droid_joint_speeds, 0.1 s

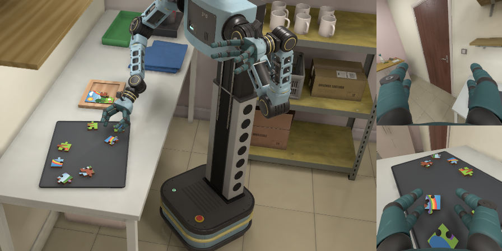R joints 26 38 -75 93 147 32 -4, 506 -73 69, 79 37 -49, 42 -91 0, 59, tips 19 -38 131, 19 38 131, -19 38 131, -19 -38 131. L joints 3 45 74 132 -97 86 -100, 362 471 627, 99 -8 -7, -9 -99 -12, 112, tips 19 66 131, 19 -66 131, -19 -66 131, -19 66 131. Torso joints 832. Base. Camera 1234 1504 1381, -47 -65 -60, -83 56 4

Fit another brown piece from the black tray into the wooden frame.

[-0.08, -0.25, 0.10, -0.19, -0.05, 0.09, -0.06, 0.47, 0.000, 0.000, 0.000, 0.000, 0.000, 0.000, 0.000, 0.000, 0.000, 0.000, 0.000, 0.000, 0.00, 0.01, 0.00, 0.00, 0.00, 0.00, 0.01, 0.00, 0.000, 0.000, 0.000, 0.000, 0.000, 0.000, 0.000, 0.000, 0.000, 0.000, 0.000, 0.000, -0.002, 0.000, 0.000, 0.00]
